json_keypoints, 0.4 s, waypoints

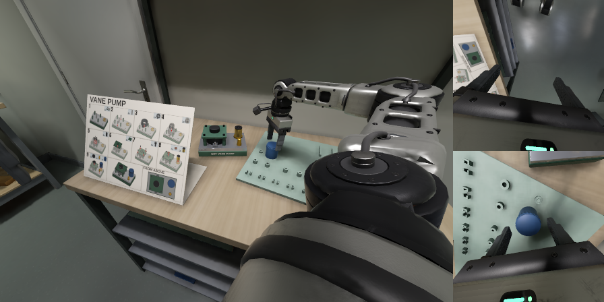R 280 -621 82, 0 0 -100, 74 -67 0, 74. L 402 38 288, 0 0 -100, 0 100 0, 110. Base. Head -52 36. Camera 94 -69 437, 50 -64 -59, -79 -62 0
{"right": {"points": [279.9, -621.1, 202.3, 245.0, -589.8, 82.2, 315.2, -652.9, 82.4]}, "left": {"points": [401.9, 38.6, 408.0, 401.9, 103.5, 288.0, 401.9, -26.5, 288.1]}, "base": [0.0, 0.0, 0.000], "head": [-0.908, 0.629]}

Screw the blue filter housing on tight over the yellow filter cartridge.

{"right": {"points": [280.0, -621.2, 179.9, 245.2, -589.9, 59.8, 315.3, -653.1, 60.1]}, "left": {"points": [402.3, 38.5, 408.1, 402.3, 103.4, 288.1, 402.3, -26.6, 288.1]}, "head": [-0.907, 0.629]}
